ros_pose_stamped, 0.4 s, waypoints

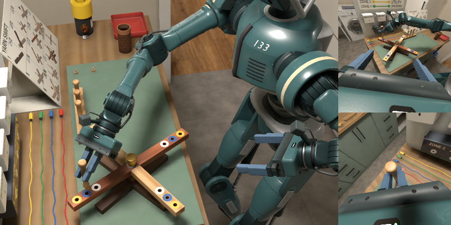R 666 137 181, 65 47 -60, 57 -82 -1, 14. L 297 346 330, 64 -66 -39, -75 -66 -12, 110. Base. Camera 770 1023 1221, -27 -68 -69, -93 37 0
right_pose: {position: {x: 0.6663, y: 0.1367, z: 0.1815}, orientation: {x: -0.853, y: -0.266, z: -0.428, w: 0.140}}
right_gripper: {position: 0.0139}
left_pose: {position: {x: 0.2973, y: 0.3456, z: 0.3301}, orientation: {x: 0.745, y: -0.372, z: 0.522, w: 0.183}}
left_gripper: {position: 0.1100}
base: {forward: 0.0000, left: 0.0000, turn_left: 0.000}

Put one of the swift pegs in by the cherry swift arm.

right_pose: {position: {x: 0.6695, y: 0.1360, z: 0.1736}, orientation: {x: -0.855, y: -0.271, z: -0.420, w: 0.137}}
right_gripper: {position: 0.0004}
left_pose: {position: {x: 0.2973, y: 0.3457, z: 0.3301}, orientation: {x: 0.745, y: -0.372, z: 0.522, w: 0.183}}
base: {forward: -0.0002, left: 0.0000, turn_left: 0.000}
